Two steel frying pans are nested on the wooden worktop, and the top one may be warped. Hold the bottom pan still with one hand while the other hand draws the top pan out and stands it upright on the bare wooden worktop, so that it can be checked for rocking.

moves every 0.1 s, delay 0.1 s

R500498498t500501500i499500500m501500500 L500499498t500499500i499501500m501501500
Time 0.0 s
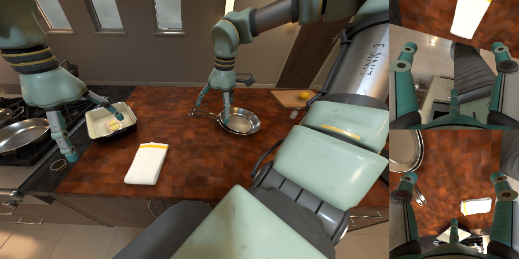C543 R522574361500600500427500432142t500418647i571541647m429541647e576491322 L431558312500600500573500568142t500582647i571459647m429459647e399507249

R500499499t500509500i492496500m508496500 L501499498t500491500i492505500m508505500
R499500501500499500500t500512500i490494500m510494500 L502500499501500499500t500488500i490506500m510506500
R498501505501498500500t500511500i491494500m509494500 L505502500502500498500t500489500i490506500m510506500
R497502508501496501500t500508499i491495499m509495499 L508504502503500496500t500492500i491505500m509505500
R496504512501495501500t500506500i491495500m509495500 L511506503505501494500t500494500i490505500m510505500
R496506516500494501500t500505500i491495500m509495500 L514507504506501493500t500495500i490505500m510505500
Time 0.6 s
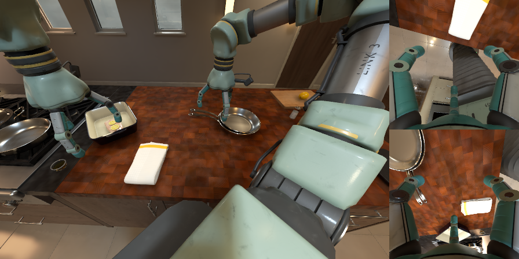C543 R521574363500600500428500430121t500432647i559534647m441534647e575492324 L432559312502600502573497568121t500569647i559466647m441466647e398509249

R495508520501493501500t500506500i490494500m510494500 L517509505507501492500t500495500i490505500m510505500
R494509522501492501500t500507500i490494500m510494500 L520511507508501491500t500493500i490506500m510506500
R492509524502491501500t500508500i490494500m510494500 L522513508509501490500t500492500i490506500m510506500
R492510526502490502500t500508500i490494500m510494500 L524514508509501489500t500492500i490506500m510506500
R492511528502489502500t500508500i490494500m510494500 L525515509510501488500t500492500i490506500m510506500
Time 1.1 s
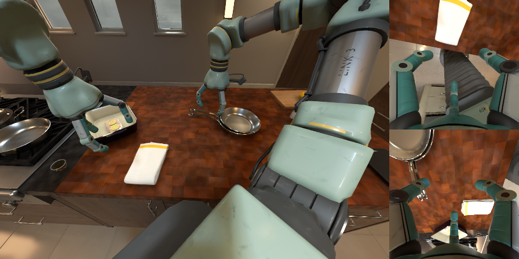C543 R518579373498600501437499422092t500441647i545526647m455526647e571496330 L441564316515598513573480565092t500559647i544474647m456474647e393518251

R492512530501489502500t500508500i490494500m510494500 L527515509510501487500t500492500i490506500m510506500
R491512531501488502500t500508500i496497500m504497500 L528516510511501486500t500491500i490506500m510506500
R491513531502488502500t500511500i496498500m504498500 L529517511511501486500t500489500i489506500m511506500
R491514531502488502500t500512500 L529518511512501486500t500488500i490506500m510506500
R491515531502488502500t500509498i486492496m514492496 L530518511512502486500t500488500i495503500m505503500
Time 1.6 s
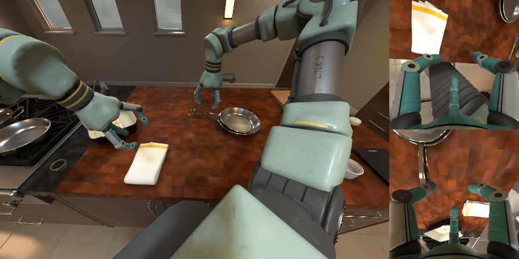C543 R514585388495600502453499412067t500454647i534520647m466520647e565503339 L454571322535589528567455559061t500546647i530482647m470482647e389534253

R492516530502488502500t500503500i499499500m501499500 L530518511512502486500t500487500i496503500m504503500
R492517528502488502500t500508498i491495497m509495497 L530518511512502486500t500493499i498501499m502501499
R492517527502488502500t500500501i506503502m494503502 L530518511512501486500t500491497i486508495m514508495
R493517526502489502500 L529517511512501486500t500496500i499501500m501501500
R493517523502490502500 L528517511511501487500t500492498i491505497m509505497
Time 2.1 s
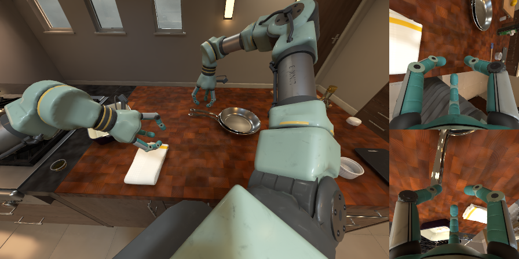C543 R510593403492600502471500404047t500466646i526515645m474515645e556512347 L469580329554573542556431547037t500530646i522487646m478487646e389555256

R494516521502491502500i503502500m497502500 L527516510510501488500t500484494i484509491m516509491
R494515517502491501500 L526515509510501488500t500500501i504497501m496497501
R496513514501492501500 L524514508510501489500
R497511510501493501500 L521513507509501490500m486492506
R498509507501494501500 L518511506508501491500
